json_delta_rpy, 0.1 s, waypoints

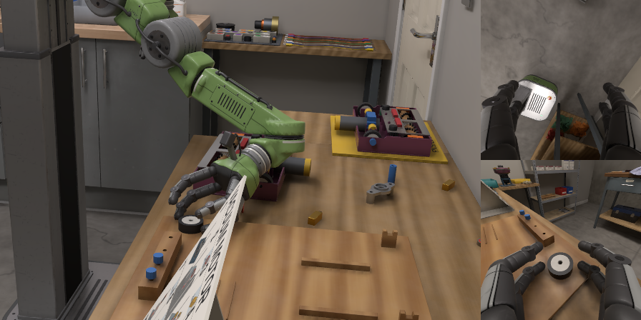R 381 -584 37, -59 -72 -38, -77 63 0, 54, tips 18 -35 146, 18 35 147, -18 35 147, -18 -35 147. L 90 528 85, 0 0 -100, 92 39 0, 126, tips 18 74 147, 18 -74 147, -18 -74 147, -18 74 147. Base. Camera 558 -1608 524, -9 93 -35, 99 11 4

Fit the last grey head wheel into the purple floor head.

{"right": {"position": {"x": 1.9, "y": -0.1, "z": 0.3}, "rotation": {"roll": 0.1, "pitch": 0.0, "yaw": 0.5}, "thumb": {"thumb_x": 0.0, "thumb_y": 1.2, "thumb_z": 0.0}, "index": {"index_x": 0.0, "index_y": -0.2, "index_z": 0.0}, "middle": {"middle_x": 0.0, "middle_y": 0.7, "middle_z": -0.3}, "ring": {"ring_x": 0.0, "ring_y": 0.3, "ring_z": 0.0}}, "left": {"position": {"x": 0.2, "y": 0.2, "z": -0.7}, "rotation": {"roll": 0.2, "pitch": -0.2, "yaw": 0.0}}, "base": {"forward": 0.0, "left": -0.3, "turn_left": 0.0}}
